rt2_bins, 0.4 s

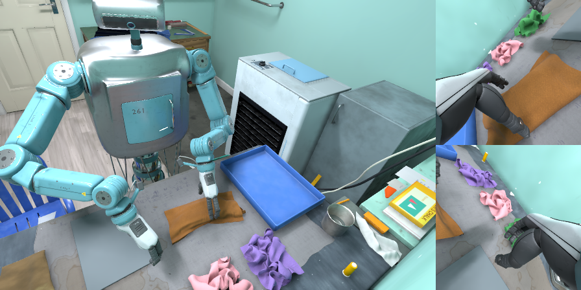R 566 -179 97, -1 0 -100, 95 32 -1, 43, tips 15 17 124, 21 75 125, 4 76 125. L 472 76 48, -1 0 -100, -99 11 1, 96, tips 15 12 123, 22 -106 124, 4 -106 125. Base. Camera 945 -253 814, -62 46 -64, 53 84 9

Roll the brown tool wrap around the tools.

0 129 126 128 128 128 131 134 128 122 128 128 133 128 128 131 128 127 126 109 128 124 128 0 128 128 128 128 128 128 128 128 128 128 128 128
